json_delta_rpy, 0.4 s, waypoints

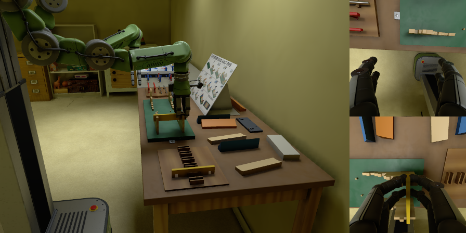R 604 -75 877, 2 0 -100, 2 -100 0, 2, tips 19 -8 146, 18 10 146, -18 10 145, -18 -9 145. L 422 360 927, 0 0 -100, 1 -100 0, 126, tips 18 74 147, 18 -74 147, -18 -74 147, -18 74 147. Base. Camera 418 -1031 1259, 15 92 -37, 99 -16 0

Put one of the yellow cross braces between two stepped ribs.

{"right": {"position": {"x": 0.1, "y": -1.1, "z": -1.6}, "grip": 0.00, "thumb": {"thumb_x": -0.1, "thumb_y": 30.2, "thumb_z": -19.1}, "index": {"index_x": 0.0, "index_y": -43.9, "index_z": -33.9}, "middle": {"middle_x": 0.0, "middle_y": -40.3, "middle_z": -29.2}, "ring": {"ring_x": 0.0, "ring_y": 39.6, "ring_z": -29.6}}, "base": {"forward": 0.1, "left": 0.1, "turn_left": 0.0}}
